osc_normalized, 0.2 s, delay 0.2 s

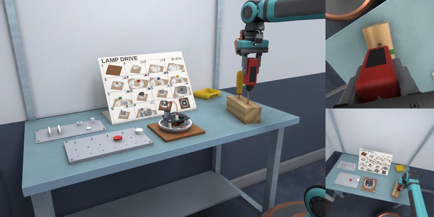R 349 -267 211, 0 0 -100, 90 44 0, 42. Base. Camera 369 840 410, 29 -90 -32, -95 -30 -3

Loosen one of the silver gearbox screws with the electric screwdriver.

[0.212, 0.107, 0.036, 0.000, 0.000, 0.000, 0.97, 0.000, 0.000, 0.000]
